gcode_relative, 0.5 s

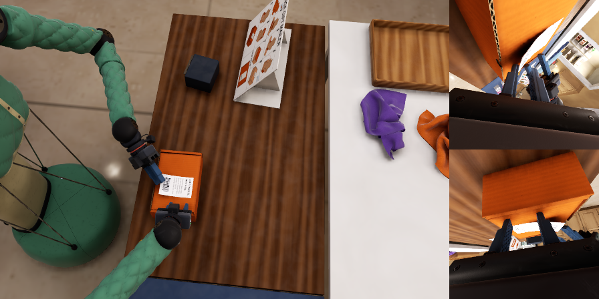R 687 -120 98, -1 65 -76, -100 -2 -1, 44. L 608 -36 114, 60 -63 -48, 63 1 78, 20. Base. Camera 882 -521 1480, -4 42 -91, 99 10 0

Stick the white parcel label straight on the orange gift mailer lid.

T1 G91 G1 X0.4 Y-0.2 Z-0.3 A0.0 B0.0 C0.0 S43.9
T2 G91 G1 X6.9 Y-0.2 Z0.2 A0.2 B5.6 C0.0 S0.2
